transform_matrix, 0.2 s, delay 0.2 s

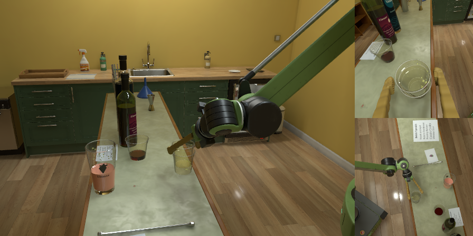R 636 358 97, 66 -37 -66, -49 -87 0, 88. Camera 160 1094 515, 53 -78 -34, -82 -57 1
matrix: 0.575 -0.490 0.656 0.636 -0.326 -0.872 -0.365 0.358 0.751 -0.004 -0.661 0.097; gripper: 0.088

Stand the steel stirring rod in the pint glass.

matrix: 0.607 -0.458 0.650 0.600 -0.302 -0.889 -0.344 0.386 0.735 0.012 -0.678 0.104
